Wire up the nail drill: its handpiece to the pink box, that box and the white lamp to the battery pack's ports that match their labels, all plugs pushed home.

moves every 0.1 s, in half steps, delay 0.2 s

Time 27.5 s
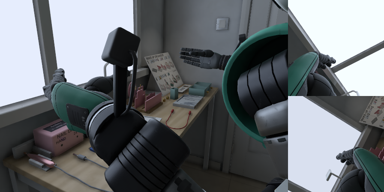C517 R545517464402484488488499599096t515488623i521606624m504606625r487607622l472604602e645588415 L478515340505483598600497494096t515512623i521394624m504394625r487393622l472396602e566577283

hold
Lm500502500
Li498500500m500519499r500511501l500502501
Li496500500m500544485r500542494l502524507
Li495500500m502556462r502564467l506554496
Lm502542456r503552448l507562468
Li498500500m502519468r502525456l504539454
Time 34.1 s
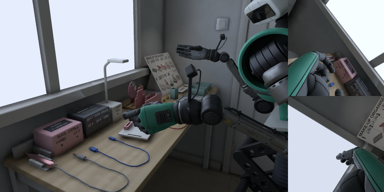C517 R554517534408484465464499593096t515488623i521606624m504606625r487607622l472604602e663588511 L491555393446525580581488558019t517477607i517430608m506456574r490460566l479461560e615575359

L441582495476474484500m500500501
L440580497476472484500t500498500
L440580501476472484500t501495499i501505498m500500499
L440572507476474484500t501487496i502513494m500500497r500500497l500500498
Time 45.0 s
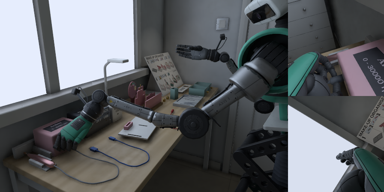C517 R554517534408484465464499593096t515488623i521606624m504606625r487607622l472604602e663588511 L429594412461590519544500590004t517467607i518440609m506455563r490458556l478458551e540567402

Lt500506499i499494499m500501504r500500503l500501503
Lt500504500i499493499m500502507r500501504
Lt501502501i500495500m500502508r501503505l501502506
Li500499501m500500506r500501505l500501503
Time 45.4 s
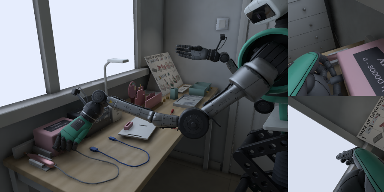C517 R554517534408484465464499593096t515488623i521606624m504606625r487607622l472604602e663588511 L429595412461590519544500590011t517472606i518435607m506456567r490458559l478459553e540567402

L504490498m500499504r500500504l500500503
L510474495i500501500m500499503r500499503l500500502
L519458490r500500502
L533446485r500500502
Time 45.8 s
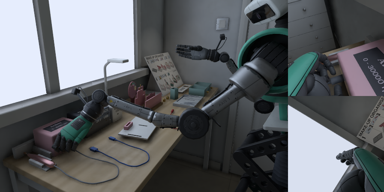C517 R554517534408484465464499593096t515488623i521606624m504606625r487607622l472604602e663588511 L429593412461590519544500590012t517472607i518434608m506456573r490459564l478460557e541567402

L543446490505502508500t500502500i500498500l501500501
L547454504512504521500
L552466519517506529500e560550471
L555474531519506532500l500501501e568550474
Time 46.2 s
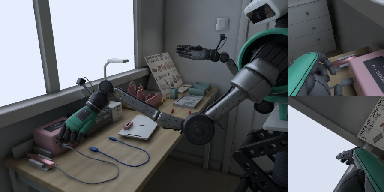C517 R554517534408484464464499593096t515488623i521606624m504606625r487607622l472604602e663588511 L437582410455587523545500589014t517473607i518433608m506456574r490459566l479460559e546572397

L564480540519506530500
L579486551514508525500
L587496556510510517500
L588508558505510510500e570532494
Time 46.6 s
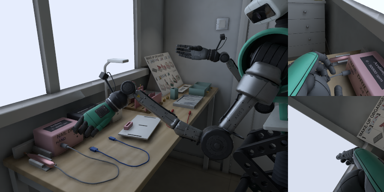C517 R554517534408484464464499593096t515488623i521606624m504606625r487607622l472604602e663588511 L449577418440572534549499587014t518474607i518432608m506456574r490459566l478461559e561582393

L579522551500508500500
L566532542497506494500
L553540535493506489500
L545546532491504487500
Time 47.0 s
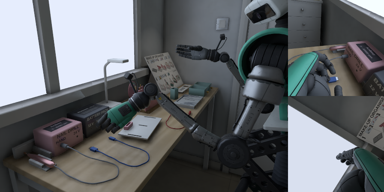C517 R554517534408484465464499593096t515488623i521606624m504606625r487607622l472604602e663588511 L465580429440570538554500584014t518474607i518432608m506456574r490459566l478461560e573588393

L539542527491504487500
L530536519493502489500
L517522511495502490500
hold
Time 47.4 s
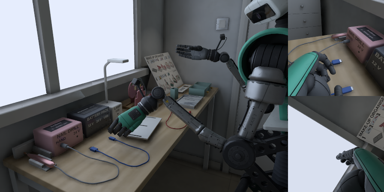C517 R554517534408484465464499593096t515488623i521606624m504606625r487607622l472604602e663588511 L473589434447577535556500583014t518474607i518432608m506456574r490459566l478461560e577589394

L502502502
hold
hold
L496500500498496496500e486498503
L492504503495490492500
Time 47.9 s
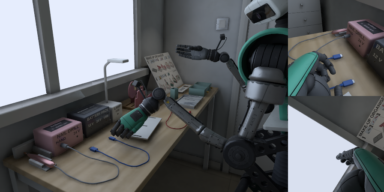C517 R554517534408484465464499593096t515488623i521606624m504606625r487607622l472604602e663588511 L474591435449579535556500583014t518474607i518432608m506456574r490459566l478461560e577589395

L489506507495482488500
L487510511493478485500
L483510514492474481500
L481512512490472479500
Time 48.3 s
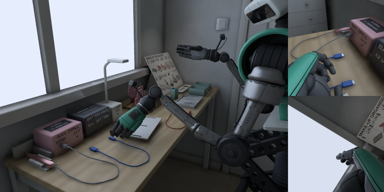C517 R554517534408484465464499593096t515488623i521606624m504606625r487607622l472604602e663588511 L472592435452583527547499588014t518474607i518432608m506456574r490459566l478461560e572588400

L481512512490472479500
L483512512490472479500
L485510511492474481500
L487510509492478483500
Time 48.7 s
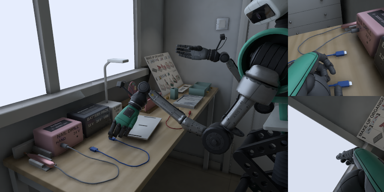C517 R554517534408484465464499593096t515488623i521606624m504606625r487607622l472604602e663588511 L469595437461591513529499596014t518474607i518432608m506456574r490459566l478461560e562583412

L491516507495486488500
L494520505497490492500
L498522502
L498520498
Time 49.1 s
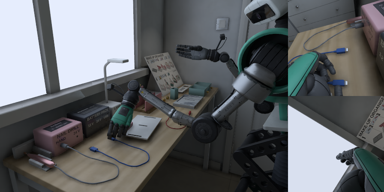C517 R554517534408484465464499593096t515488623i521606624m504606625r487607622l472604602e663588511 L467599439469595506517500598014t518474607i518432608m506456574r490459566l478461560e557579419

L495516490500504504500
L488506483503508508500
L486500477503510510500
L484498475503510510500
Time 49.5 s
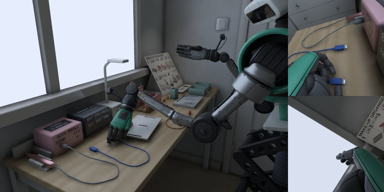C517 R554517535408484465464499593096t515488623i521606624m504606625r487607622l472604602e663588511 L466602437467594506519500598015t518474607i518432608m506456574r490459566l478461560e558580417

L484500475503508512500
L484500477503508512500
L486500479503508510500e507508469
L490498481501508508500
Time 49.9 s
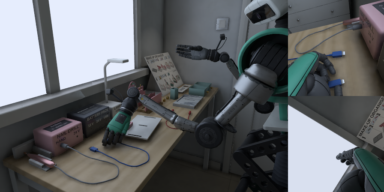C517 R554517534408484465464499593096t515488623i521606624m504606625r487607622l472604602e663588511 L462602433461591510525500597015t517474607i518432608m506456574r490459566l478461560e560582412

L495498490501508510500
L502500502503508510500
L505500506505508510500
L505500506503508510500
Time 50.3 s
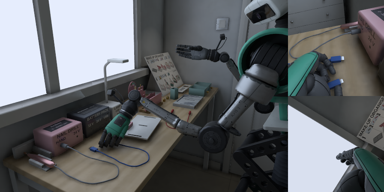C517 R554517534408484465464499593096t515488623i521606624m504606625r487607622l472604602e663588511 L461601431456589514530500595015t517474607i518432608m506456574r490459566l478461560e562583407

L502500502503504506500
hold
hold
hold
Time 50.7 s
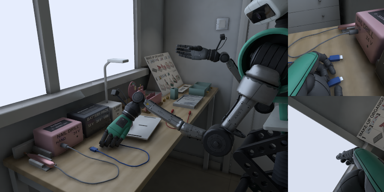C517 R554517534408484465464499593096t515488623i521606624m504606625r487607622l472604602e663588511 L461601432453586517533500594015t517474607i518432608m506456574r490459566l478461560e564585406

L506500499498498496500
L510500499497494492500
L512500499497494490500
L508500499497496492500
L506500499497498494500
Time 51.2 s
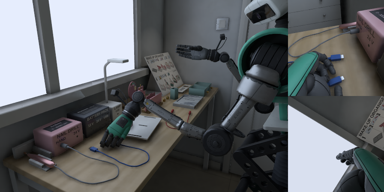C517 R554517534408484465464499593096t515488623i521606624m504606625r487607622l472604602e663588511 L463601431455588515531500595015t517474607i518432608m506456574r490459566l478461560e563584407

hold
hold
Lt500497500i500503500
Lt500495500i500505500
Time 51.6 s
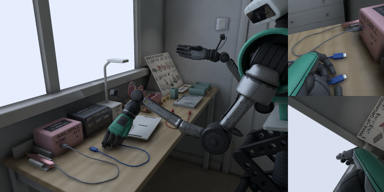C517 R554517534408484465464499593096t515488623i521606624m504606625r487607622l472604602e663588511 L464602431458590513530500595015t518474607i518432608m506456574r490459566l478461560e563584408

L500500500i500505500
Li501505500
Lt500498500i501505500
Li501505500
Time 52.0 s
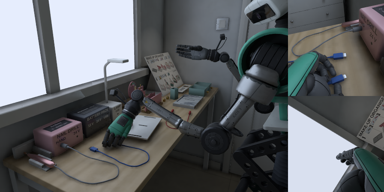C517 R554517534408484465464499593096t515488623i521606624m504606625r487607622l472604602e663588511 L464602431458590513530500595007t518469607i518437608m506456574r490459566l478461560e563584408

L500500500t500498500i500505500
Lt500497500i500505500
Lt500500499i500501499
Lt500498498i501503498m500500499l500500499
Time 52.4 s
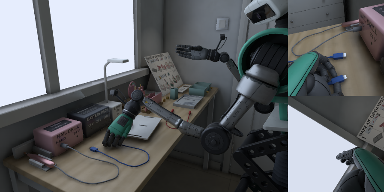C517 R554517534408484465464499593096t515488623i521606624m504606625r487607622l472604602e663588511 L464602431458590513530500595003t518468607i518442609m506456574r490459566l478461560e563584408

Lt500495496i501505496m500500497r500500497l501500497
Lt501495498
Lt500499499i500503498m500500497r500500497
Lm500500497r500500497l501499498
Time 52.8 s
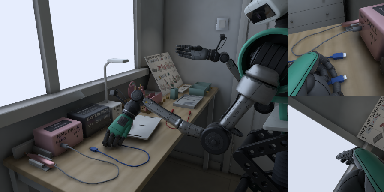C517 R554517534408484465464499593096t515488623i521606624m504606625r487607622l472604602e663588511 L464602431458590513530500595002t518467606i518442608m506456572r490460564l479461557e563584408

Lm500500497l500500498
Lm500500497r500500497l500500498
Lm500500497l500499498
hold
L500490500t500496498i501506497r500499499
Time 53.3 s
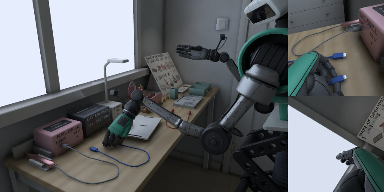C517 R554517534408484465464499593096t515488623i521606624m504606625r487607622l472604602e663588511 L464602431458590513530500595002t518467606i518443608m507456567r490460560l479461554e563584408

L500472502500500502500t501492496i502509495m500499499r500499499l500499499
L503450508503502508500t501490495i502511494m500499498r500499498
L507434515505504516500t501489495i503512493m500499498l500499498
L515426529508506523500i503513493m500500498r500499498
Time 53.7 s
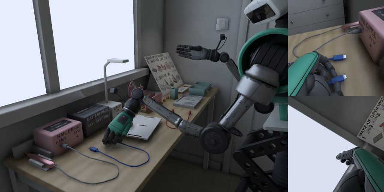C517 R554517534408484465464499593096t515488623i521606624m504606625r487607622l472604602e663588511 L464597432456589514530500595002t518466606i518442608m507455565r490459559l479459553e562584408

L520422540511508529500e516508495
L529434558511510529500t501488493i498513492m500500499e516508497
L537456575508510523500t502485492i504515490r499499499e503502492
L542482589505510514500t502482490i504518488e501500506
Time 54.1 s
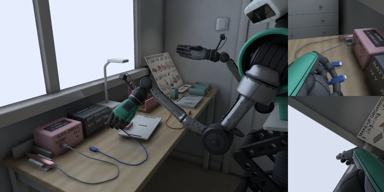C517 R554517534408484465464499593096t515488623i521606624m504606625r487607622l472604602e663588511 L466583438444580521534500594002t518466607i518443608m507455564r490458557l478458551e564584408

L543498595503508506500t503480488i505520486e493496513
L545510596502508502500i504519486m500500499e492494523
L547514594500508500500t502485491i504515489m500499498r500499498l500499499e497494530
L541520593498508496500t501486492i503514490r500499499e504494546
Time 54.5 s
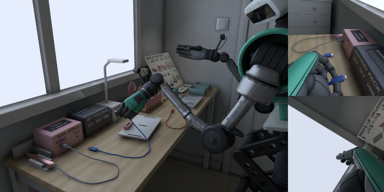C517 R554517534408484465464499593096t515488623i521606624m504606625r487607622l472604602e663588511 L475580459438574527541500591002t518467607i518443608m507455563r490457556l478458551e564584410

L530524590495508492500i503514491l500500499e501490556
L513530579493506487500t501489494i503512493
L496534563492504481500t501487493i503513492m500501501
L482534546490504477500t501485491i503515489l500500501
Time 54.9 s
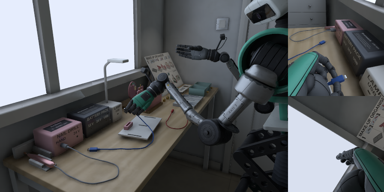C517 R554517534408484465464500593096t515488623i521606624m504606625r487607622l472604602e663588511 L482585476443577528545501589003t518467607i518443608m507454561r490457555l478458550e564582420

L475534532488502475500t502482489i504518487
L476528522490502479500t502480488i505520486
L481520514492502483500t503478486i505521484
L489512507t503476483i505523481
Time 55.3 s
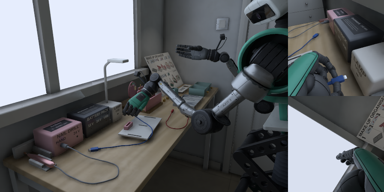C517 R554517534408484465464499593096t515488623i521606624m504606625r487607622l472604602e663588511 L478592484457587522546501589002t518466607i519443608m507455562r490456556l477458551e559576430

L496504502498500496500t503477485i506522483
L500500500t502481488i504519486m500499499r500500499l501500499
Lt501486492i503515490m500499498
Lt501489494i503512492m500499499
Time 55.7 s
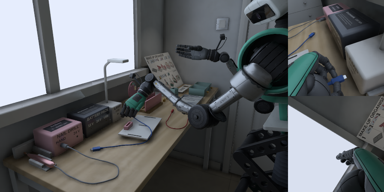C517 R554517534408484465464499593096t515488623i521606624m504606625r487607622l472604602e663588511 L476594485461590520547501588002t518466607i518443608m507455562r490456555l478458551e558574432

hold
Lm500501501
L494498501494500499500
L486498501488498499500
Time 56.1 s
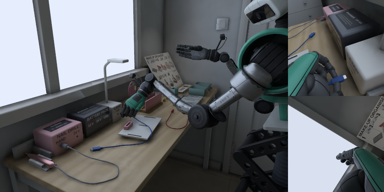C517 R554517534408484465464499593096t515488623i521606624m504606625r487607622l472604602e663588511 L476594485461590520547500588003t518466607i518443608m507454561r490457555l478458550e558574432

L484496501488498499500
L486496499490498499500
hold
L498498500
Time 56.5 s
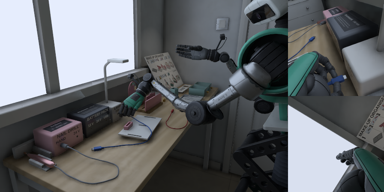C517 R554517535408484465464499593096t515488623i521606624m504606625r487607622l472604602e663588511 L474594485461591513546507589002t518466607i518443608m507455562r490457555l478458550e556571435

L500498500498500500500
hold
L500500500
hold
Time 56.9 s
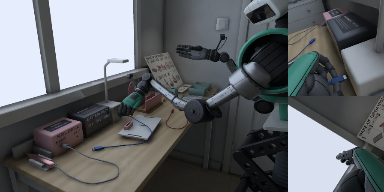C517 R554517534408484465464499593096t515488623i521606624m504606625r487607622l472604602e663588511 L473594484461592511546508589002t518466607i518443608m507455562r490457555l478458550e555570435

hold
L496498504498500500500
L493498507496500500500
L489498509
L491500507
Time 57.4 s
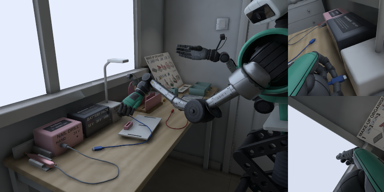C517 R554517534408484465464499593096t515488623i521606624m504606625r487607622l472604602e663588511 L473594485461592511546509589002t518466607i518443608m507455562r490457555l478458550e554569437

L492498505
Lt501486493i503515490m500500501r500500501l500500501
Lt502484491i504517488
Lt502482489i504519486
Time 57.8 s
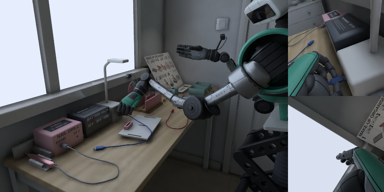C517 R554517534408484465464499593096t515488623i521606624m504606625r487607622l472604602e663588511 L472594486461592510546510588002t517466607i518443608m507455562r490457555l478458550e554567438

L498500502500502500500t503479487i504521484
Lt504477485i506523481
Lt504476484i506524480
L496502502500498500500
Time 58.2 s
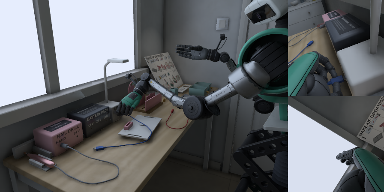C517 R554517534408484465464499593096t515488623i521606624m504606625r487607622l472604602e663588511 L471594486461592510546510588002t517466606i519443609m507455563r490457556l478458551e554568437

L494502505500492500500
L491500507500486500500
L487500509500482500500
L485500509500482500500
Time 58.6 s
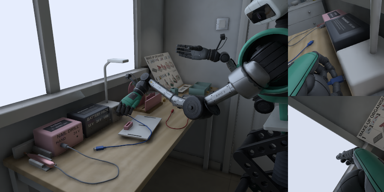C517 R554517534408484465464499593096t515488623i521606624m504606625r487607622l472604602e663588511 L471594486461592509543510590002t517466607i518443608m507455563r490457556l478458551e553565440

L487500509500486500500
L489498507500490500500
hold
hold
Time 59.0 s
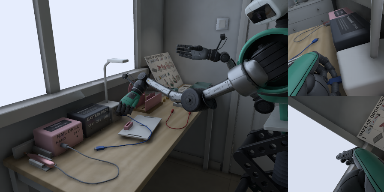C517 R554517534408484465464499593096t515488623i521606624m504606625r487607622l472604602e663588511 L470594487461592504533510594001t513465606i518442609m507455563r490457556l478458551e552560444

hold
hold
hold
hold
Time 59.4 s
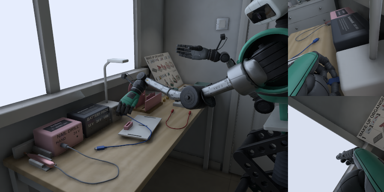C517 R554517534408484465464499593096t515488623i521606624m504606625r487607622l472604602e663588511 L469594487461592503531510594001t513465606i518443609m507455563r490457556l478458551e552559445

L492498505500498500500t508477485
L491498507500496500500
Le489476507
hold
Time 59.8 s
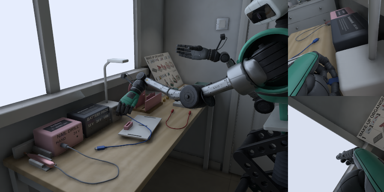C517 R554517534408484465464499593096t515488623i521606624m504606625r487607622l472604602e663588511 L469594487461592503530510595001t513465606i518442609m507455563r490457556l478458551e551557446

hold
hold
hold
L492498503502506500500t509477485
L496498502502512500500
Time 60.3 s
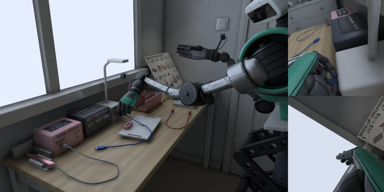C517 R554517534408484465464499593096t515488623i521606624m504606625r487607622l472604602e663588511 L469594487461592502530510595001t513465606i518442609m507455563r490457556l478458551e550556445

L498500500500518502500
L500500500500522500500
L502500500500520500500
L502498500500516500500
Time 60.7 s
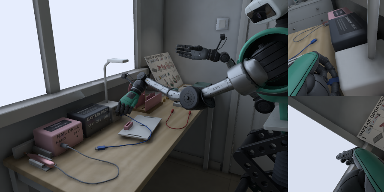C517 R554517534408484465464499593096t515488623i521606624m504606625r487607622l472604602e663588511 L469594487460592506538510592002t514465606i518442609m507455563r490457556l478458551e552562441

hold
L502498502
hold
hold
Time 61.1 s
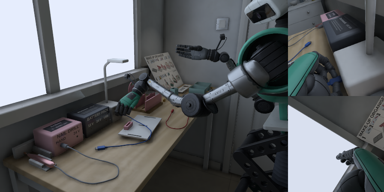C517 R554517534408484465464499593096t515488623i521606624m504606625r487607622l472604602e663588511 L470594487461592510546510588002t517466607i518443609m507455563r490457556l478458551e552565438

hold
hold
hold
hold
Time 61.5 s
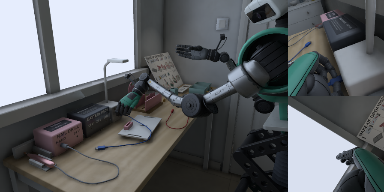C517 R554517534408484465464499593096t515488623i521606624m504606625r487607622l472604602e663588511 L470594487461592510546510588002t518466607i518443608m507455563r490457556l478458551e552565438

hold
hold
hold
hold
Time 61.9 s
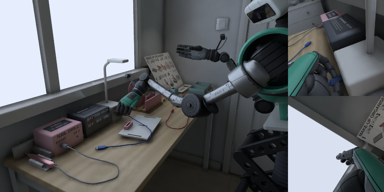C517 R554517534408484465464499593096t515488623i521606624m504606625r487607622l472604602e663588511 L470594487461592510546510588002t519466607i518444608m507455563r490457556l478458551e552565438

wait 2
Lt503481489i504518486
Lt501493497i501507496
Lt500501500i499500500
Li500499500
Lt501502500i500498500
Lt501503500i500498499
Lt500506499i499493499m500500502r500501501l500501501
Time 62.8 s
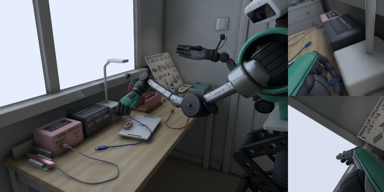C517 R554517534408484465464499593096t515488623i521606624m504606625r487607622l472604602e663588511 L470594487461592510546510588004t518467607i518442609m507455563r490457556l478458551e552565438

Lt499504500i499493499m500501506r500500503l501502504
Lt499501500i500495500m500502507r500501504l501501503
Li500499500m500501507r500503505l501502505
L500496498t499498500i500501500m500500506r500502506l500500503
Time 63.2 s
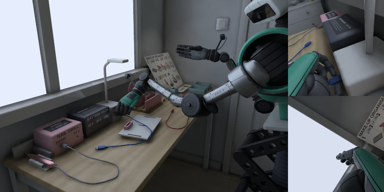C517 R554517535408484465464499593096t515488623i521606624m504606625r487607622l472604602e663588511 L470594487461592510546510588012t518473607i517435608m507456566r490457558l478459553e552565438

L506484495r500500504l500500503
L513466491r500499503l500500502
L524452482500500502500r500500502
L532446471500496504500t500503500i500497500
